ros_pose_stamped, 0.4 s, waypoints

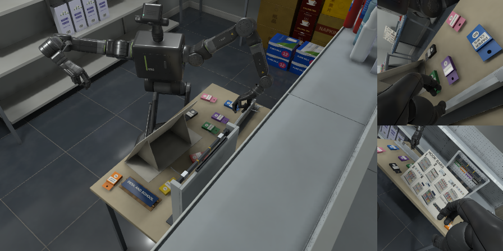R 408 -316 346, 2 8 -100, 27 96 8, 30, tips 15 37 124, 21 83 125, 0 83 126, -9 33 67, -19 34 61. L 242 523 110, 42 0 -91, 23 97 10, 26, tips 18 -51 120, 21 -95 125, 4 -89 125, -10 -33 67, -20 -34 60. Base. Camera 1530 378 1279, -69 -9 -71, -13 99 0
right_pose: {position: {x: 0.4077, y: -0.3157, z: 0.3461}, orientation: {x: 0.139, y: 0.989, z: 0.040, w: 0.005}}
right_gripper: {position: 0.0304}
right_thumb: {thumb_x: 0.0153, thumb_y: 0.0372, thumb_z: 0.1243}
right_index: {index_x: 0.0212, index_y: 0.0827, index_z: 0.1254}
right_middle: {middle_x: -0.0001, middle_y: 0.0826, middle_z: 0.1260}
right_ring: {ring_x: -0.0087, ring_y: 0.0326, ring_z: 0.0672}
right_little: {little_x: -0.0193, little_y: 0.0342, little_z: 0.0606}
left_pose: {position: {x: 0.2423, y: 0.5230, z: 0.1098}, orientation: {x: 0.123, y: 0.968, z: 0.027, w: 0.215}}
left_gripper: {position: 0.0258}
left_thumb: {thumb_x: 0.0179, thumb_y: -0.0511, thumb_z: 0.1200}
left_index: {index_x: 0.0211, index_y: -0.0945, index_z: 0.1254}
left_middle: {middle_x: 0.0038, middle_y: -0.0892, middle_z: 0.1255}
left_ring: {ring_x: -0.0095, ring_y: -0.0326, ring_z: 0.0671}
left_little: {little_x: -0.0200, little_y: -0.0341, little_z: 0.0602}
base: {forward: 0.0000, left: 0.0000, turn_left: 0.000}

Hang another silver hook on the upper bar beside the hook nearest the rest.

right_pose: {position: {x: 0.4078, y: -0.3156, z: 0.3460}, orientation: {x: 0.139, y: 0.989, z: 0.040, w: 0.004}}
right_thumb: {thumb_x: 0.0151, thumb_y: 0.0377, thumb_z: 0.1244}
right_index: {index_x: 0.0219, index_y: 0.0826, index_z: 0.1254}
right_middle: {middle_x: -0.0001, middle_y: 0.0827, middle_z: 0.1261}
right_ring: {ring_x: -0.0089, ring_y: 0.0323, ring_z: 0.0679}
right_little: {little_x: -0.0186, little_y: 0.0343, little_z: 0.0604}
left_pose: {position: {x: 0.1843, y: 0.5648, z: 0.0929}, orientation: {x: 0.271, y: 0.956, z: -0.086, w: 0.078}}
left_gripper: {position: 0.0255}
left_thumb: {thumb_x: 0.0182, thumb_y: -0.0516, thumb_z: 0.1194}
left_index: {index_x: 0.0213, index_y: -0.0944, index_z: 0.1255}
left_middle: {middle_x: 0.0038, middle_y: -0.0888, middle_z: 0.1254}
left_ring: {ring_x: -0.0098, ring_y: -0.0324, ring_z: 0.0668}
left_little: {little_x: -0.0195, little_y: -0.0350, little_z: 0.0605}
base: {forward: -0.0001, left: 0.0000, turn_left: 0.000}
